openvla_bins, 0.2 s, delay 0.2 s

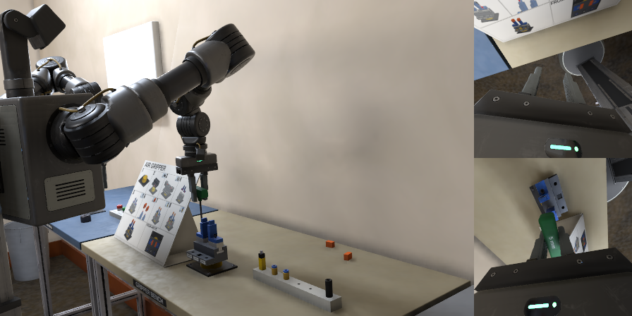R -108 111 1422, 7 99 14, -89 13 -45, 21. L -426 90 1559, 7 99 14, 9 13 -99, 44. Base. Camera 500, -7 -99 -14

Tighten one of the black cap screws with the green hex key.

129 128 128 134 212 140 0 128 128 128 128 128 128 101 128 128 128
